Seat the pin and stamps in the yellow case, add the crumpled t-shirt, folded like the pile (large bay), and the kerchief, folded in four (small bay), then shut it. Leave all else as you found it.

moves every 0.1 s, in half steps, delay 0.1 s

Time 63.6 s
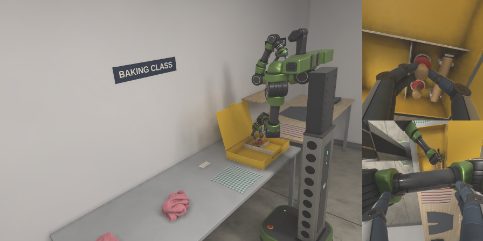C518 R694576741500600499433501574126t500425646i512574647m488574647e661600776 L652736762500600500425500566017t500517644i512483646m488484646e650678665

L499498498500502500500
hold
hold
L502506499
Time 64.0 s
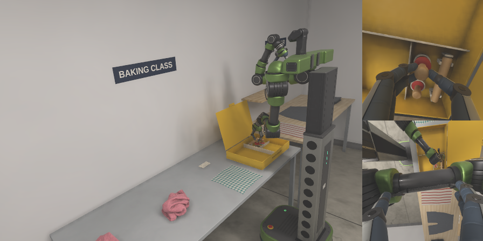C518 R694576741500600499433501574126t500425646i512574647m488574647e661600776 L652736762500600500426500567017t500517644i512483646m488484646e650678665

L503514501499500498500
L503520503
L503520503497500497500
L503520501
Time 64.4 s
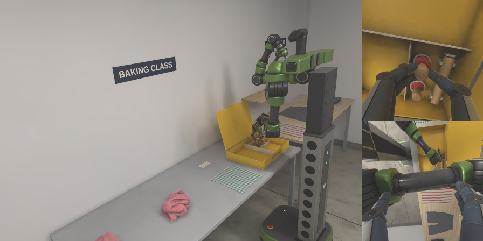C518 R694576741500600499433501574126t500425646i512574647m488574647e661600776 L652739763501600499426501567017t500517644i512483646m488484646e650678666

L503520501
hold
L502506499
hold
